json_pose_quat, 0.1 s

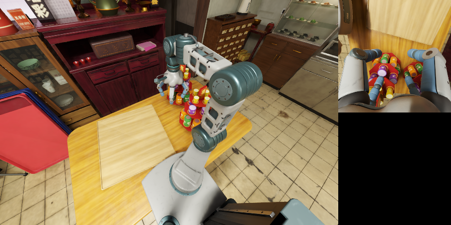R 423 -148 1094, 0 0 -100, 80 -61 0, 94, tips 0 -57 158, 57 0 157, 0 56 158, -57 0 158. Base. Camera 5 124 1546, 54 -32 -78, -51 -86 0
{"arm": {"position": [0.423, -0.148, 1.094], "rotation": [0.000, 0.896, 0.444, 0.002], "gripper": 0.094, "thumb": [0.000, -0.057, 0.158], "index": [0.057, 0.000, 0.157], "middle": [0.000, 0.056, 0.158], "ring": [-0.057, 0.000, 0.158]}, "base": [0.000, 0.000, 0.000]}

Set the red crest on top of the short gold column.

{"arm": {"position": [0.449, -0.119, 1.094], "middle": [0.000, 0.057, 0.158]}}
